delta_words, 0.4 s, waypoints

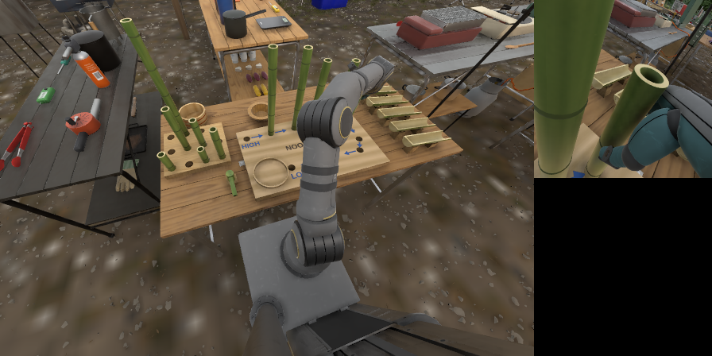R 363 440 642, -18 92 35, 87 -2 50, 32, tips 13 17 104, 18 61 105, 4 61 105. Base. Head -17 59. Camera 593, 0 86 52, 100 0 0

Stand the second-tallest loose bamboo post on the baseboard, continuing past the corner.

R left 1 open 8t500497500i500503500m500505501 B500500500 E501500
